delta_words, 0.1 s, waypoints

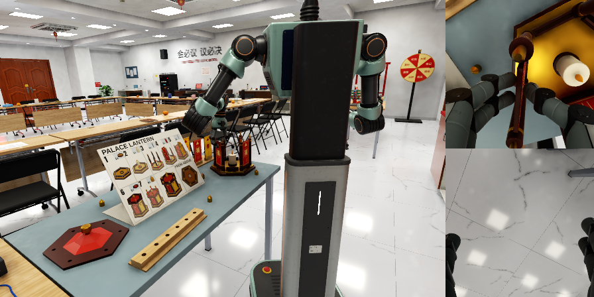R 640 421 1402, 0 100 0, -100 0 0, 126, tips 0 -75 146, 12 74 147, -12 74 147. L -33 345 1271, -8 100 -5, 88 9 47, 7, tips 0 12 145, 12 -12 146, -12 -12 147. Base. Camera 1249, -1 28 96, 100 3 0

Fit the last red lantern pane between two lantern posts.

R right 0 L up 15 cw 1 tipleft 1 open 13t500508500i500493500m500493500 B500500500
